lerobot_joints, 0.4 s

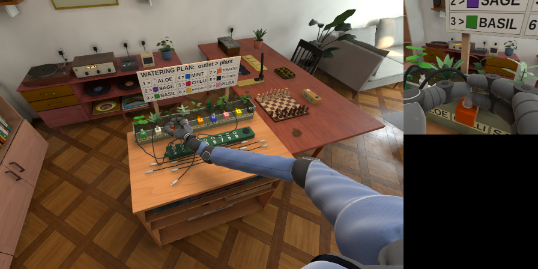R joints 43 27 -79 82 25 -18 141, 975 47 160, 88 45 -14, 46 -89 1, 0, tips 0 -13 159, 15 4 160, -15 12 161. Torso joints 905. Base. Camera 134 -17 921, 68 -10 -73, -14 -99 0
{"j1.pos": 43.1, "j2.pos": 26.8, "j3.pos": -79.0, "j4.pos": 82.2, "j5.pos": 25.0, "j6.pos": -18.0, "j7.pos": 141.5, "grip.pos": 0, "thumb_x.pos": 0.0, "thumb_y.pos": -12.6, "thumb_z.pos": 159.3, "index_x.pos": 15.2, "index_y.pos": 3.5, "index_z.pos": 160.4, "middle_x.pos": -15.2, "middle_y.pos": 11.8, "middle_z.pos": 160.9, "t1.pos": 904.9, "forward.pos": 0.0, "left.pos": 0.0, "turn_left.pos": 0.0}

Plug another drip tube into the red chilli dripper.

{"j1.pos": 42.7, "j2.pos": 27.5, "j3.pos": -78.8, "j4.pos": 83.6, "j5.pos": 24.7, "j6.pos": -18.6, "j7.pos": 141.2, "grip.pos": 3, "thumb_x.pos": 0.0, "thumb_y.pos": -18.6, "thumb_z.pos": 158.4, "index_x.pos": 15.2, "index_y.pos": 16.5, "index_z.pos": 159.4, "middle_x.pos": -15.2, "middle_y.pos": 17.8, "middle_z.pos": 159.0, "t1.pos": 904.3, "forward.pos": 0.0, "left.pos": 0.0, "turn_left.pos": 0.0}
